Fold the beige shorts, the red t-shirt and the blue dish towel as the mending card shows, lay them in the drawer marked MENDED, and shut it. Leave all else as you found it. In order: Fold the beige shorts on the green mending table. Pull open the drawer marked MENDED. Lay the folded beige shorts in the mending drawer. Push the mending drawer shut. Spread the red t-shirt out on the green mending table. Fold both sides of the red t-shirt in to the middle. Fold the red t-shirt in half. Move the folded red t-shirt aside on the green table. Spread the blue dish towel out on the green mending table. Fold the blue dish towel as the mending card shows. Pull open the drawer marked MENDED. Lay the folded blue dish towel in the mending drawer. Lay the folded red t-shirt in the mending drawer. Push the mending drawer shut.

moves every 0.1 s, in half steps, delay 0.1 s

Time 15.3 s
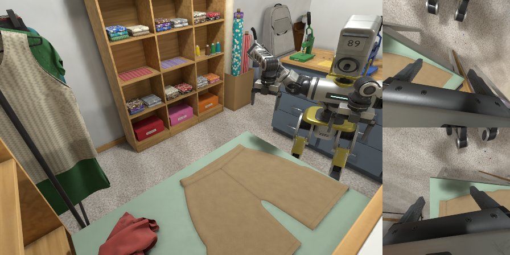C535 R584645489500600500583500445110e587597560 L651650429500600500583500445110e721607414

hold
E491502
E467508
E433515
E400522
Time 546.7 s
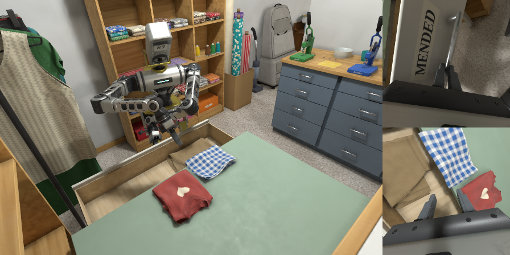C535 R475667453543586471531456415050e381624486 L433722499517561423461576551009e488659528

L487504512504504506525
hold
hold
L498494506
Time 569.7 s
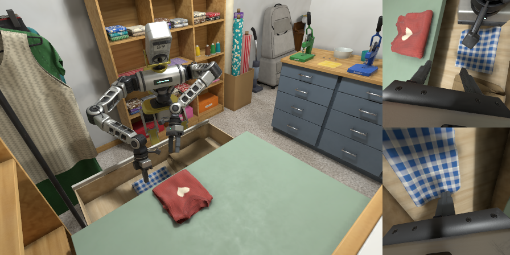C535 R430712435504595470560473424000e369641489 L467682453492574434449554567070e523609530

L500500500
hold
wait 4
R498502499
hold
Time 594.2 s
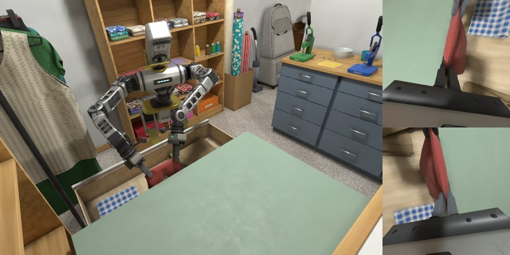C535 R442684418552583482553452430007e372638488 L469684439488577438447548570007e518617526

R485528518 L487526519
R482528521502500501500 L484528522504500501500
R481528525504500501500 L481530525e492498499
R480530527 L480530527503500503500
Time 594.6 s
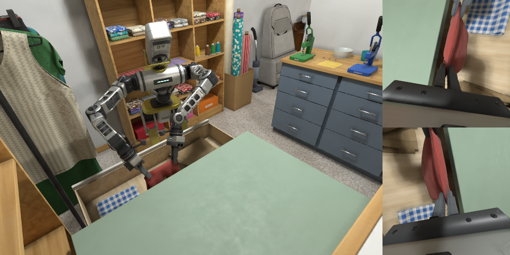C535 R439689422552584483553453429007e369640489 L466689442487578439447546571007e517618526

R480534527505500504500 L480532527505500504500
R481538525508500507500 L481538525509500505500
R481542525510500508500 L480542527508500507500
R479544529511500506500 L479544529508500507500
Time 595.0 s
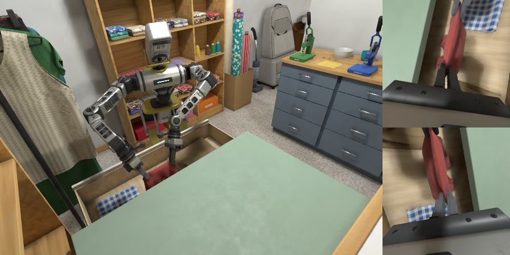C535 R435697427548587487555458427007e364642491 L462697448485581443445541573007e516620525

R479544531509500505500 L479544529510500508500
R479542529508500507500 L479544529510500508500
R478540526511500510500 L479540529510500508500
R478538526513500511500e500500500 L479538529514500509500
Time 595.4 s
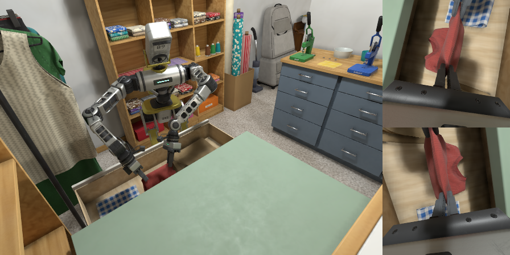C535 R431706434544589493556466425007e361645493 L457706454480583448443534575007e516625525

R479536529516500510500 L477536528515500512500
R479534529516500510500 L478534526513500511500
R480532527513500511500 L480532527514500509500
R481530525513500511500 L480530527514500509500
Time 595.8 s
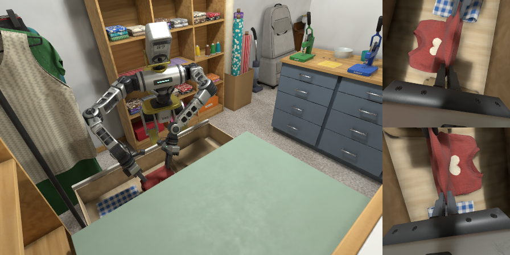C535 R426714440537593502559478422007e361645493 L453713460474586456441521578007e515630524

R481528525515498512500 L482528526515500512500
R483526524515500512500 L483524524515500512500
R484522522515500512500 L484520520515500512500
R484518520515500512500 L484518520513500511500
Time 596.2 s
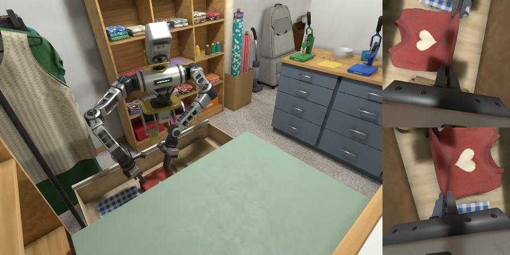C535 R422719445530595512560491420007e363647493 L449719465467588466440508579007e516636524

R492510512 L492510512508500507500
hold
R498500499502500501500 L500500500502500501500
hold
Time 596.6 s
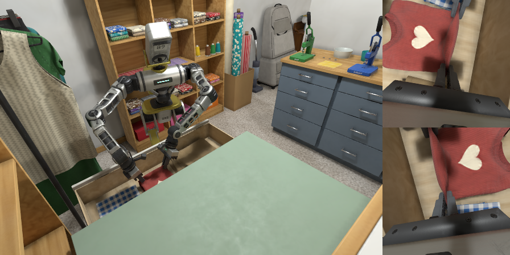C535 R421721447526595517560498420007e364648492 L447721467463588470440502580007e516639525

R500500500
hold
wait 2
R497500503505500504505 L499500504505500504505
R495500509510500508516 L495500507510500508516
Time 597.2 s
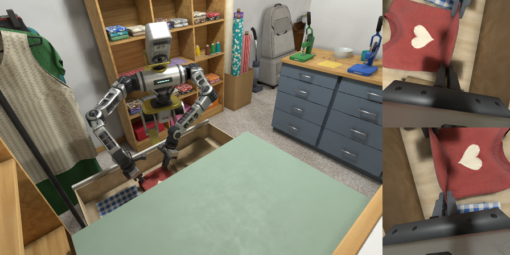C535 R420721447526595518560499420007e365648492 L447721467463588471440501580007e516640525

R495498509513500511500 L495500509514500509500
R495498509515500512512 L493498508516500510512
R493498508515500512500 L492496510515500512500
R493496508514500509500 L493494508513500511500
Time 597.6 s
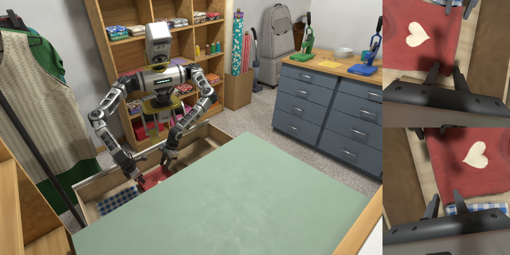C535 R419721449518594527560511421035e370648490 L446721469457588480440488579035e518644526

R492486510510500508500 L495488509510500508500
R492478510508500507500 L495478509508500507500
R493468508508500507500 L493466508508500507500
R496460505 L495460509507500505500
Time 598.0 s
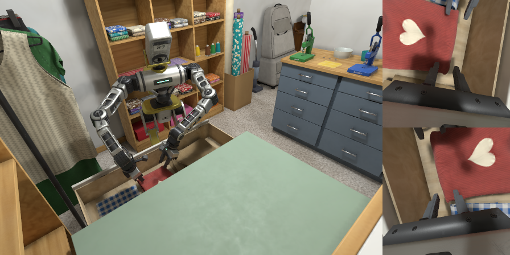C535 R417718451513593534559521422035e372646489 L444717471451586487441479578035e519644527

R502452501497500497500 L497456509499500497500e505456493
R506448496486500491503 L500454513491500488500e508438496
R512442489481500489500 L505450515488500485500
R519436481479500488500 L512446519488500485500
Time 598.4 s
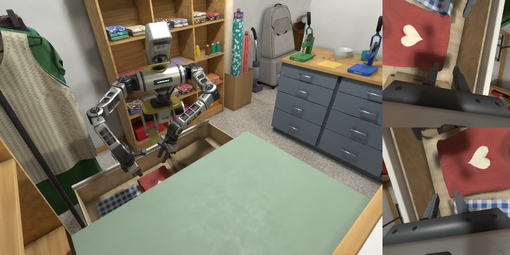C535 R418707450515594530559515421038e365640490 L444707473455588485440483578035e521633526

R526430475479500486500 L519444524488500485500
R532422469481500487500 L521438524488500485500
R536414464481500489500 L527434526489500483500
R539416463481500489503 L527436526490502486500
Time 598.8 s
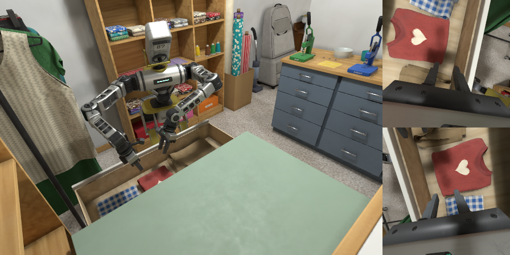C535 R423694446523596517560500420038e363636491 L447697478463590477439495579035e524622528

R526446475 L517458519493502491500
R510482491497500497500
R501500498 L500500500
hold
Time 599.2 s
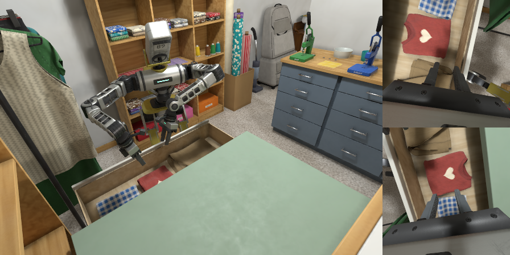C535 R428682440528596509560490420041e365632490 L451688481469591473440504580035e526612530

hold
hold
hold
hold
L494500540499500496494
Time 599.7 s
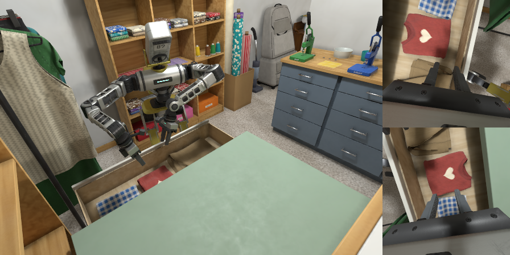C535 R428682440528596509560490420041e365632490 L451688481469591473440504580035e526612530

L488500583499498491487e487450512
L487500597498498489500e481446512
L492502588496500488494
L494502576498500489500
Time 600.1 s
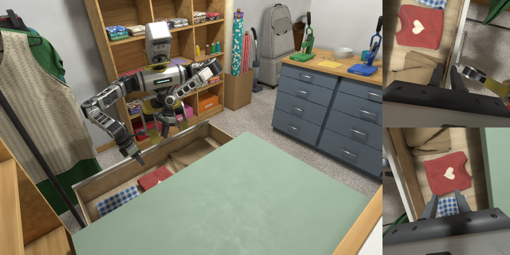C535 R428682440528595509560490420041e365632490 L448688499476593471440510579016e523603533

L497502567498498489494
L502504554498498489500
L507506541498500489500
L509512529498500489500
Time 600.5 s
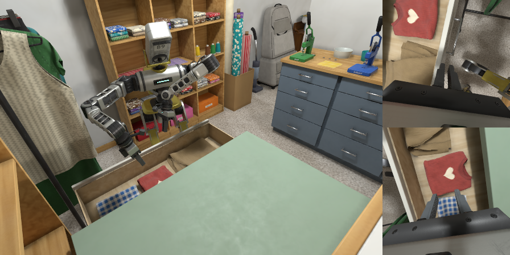C535 R428682440528596509560490420041e365632490 L449688510483593469440516578009e519599533

L512524521499500491500
L514542515498500493500
L514556515498498493491e477524481
L511566512498498493500e472534477
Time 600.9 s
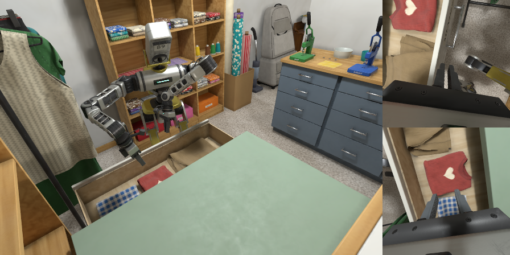C535 R428682440528596509560490420041e365632490 L451695515489594467441521578009e516600531

L507566509498500493500e472542477
L505544504e482530485
hold
hold
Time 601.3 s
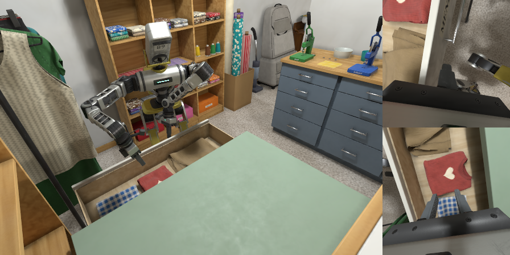C535 R428682440528596509560490420041e365632490 L453706516493594466442524578000e511607527

hold
hold
L500500500
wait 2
L508502490497500497500
L515504482494500494500
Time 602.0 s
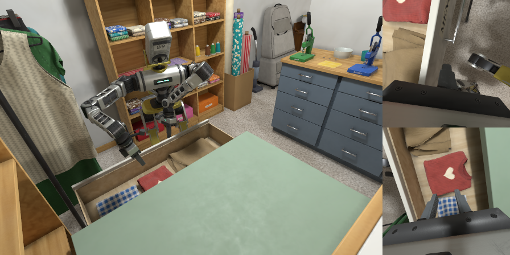C535 R428682440528596509560490420041e365632490 L453706516493594466442524578000e511607527

L519506477492500493500
L520504473491500495500
L521504471493500495500
L523504470491500495500
